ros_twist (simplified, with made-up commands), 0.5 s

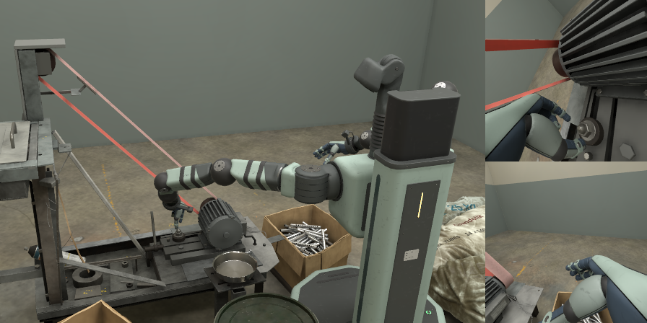R 454 -18 344, 7 76 -65, 99 -10 -1, 81, tips 13 -10 103, 18 89 104, 3 90 105, -11 90 102. L 522 521 106, 2 5 -100, -86 50 1, 21, tips 12 -16 105, 13 -62 105, 5 -37 63, -9 -33 55. Camera -1194 868 1130, 87 -30 -40, -32 -95 3

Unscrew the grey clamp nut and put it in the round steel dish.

right_twist: {linear: {x: 0.000, y: 0.000, z: 0.000}, angular: {x: 0.00, y: 0.00, z: 0.00}}
right_gripper: {position: 0.081}
right_thumb: {thumb_x: 0.000, thumb_y: 0.000, thumb_z: 0.000}
right_index: {index_x: 0.000, index_y: 0.000, index_z: 0.000}
right_middle: {middle_x: 0.000, middle_y: 0.000, middle_z: 0.000}
right_ring: {ring_x: 0.000, ring_y: 0.000, ring_z: 0.000}
left_twist: {linear: {x: 0.022, y: -0.003, z: -0.040}, angular: {x: 0.00, y: 0.00, z: 0.02}}
left_gripper: {position: 0.020}
left_thumb: {thumb_x: 0.000, thumb_y: 0.000, thumb_z: 0.000}
left_index: {index_x: 0.000, index_y: 0.000, index_z: 0.000}
left_middle: {middle_x: 0.000, middle_y: 0.000, middle_z: 0.000}
left_ring: {ring_x: 0.000, ring_y: 0.000, ring_z: 0.000}
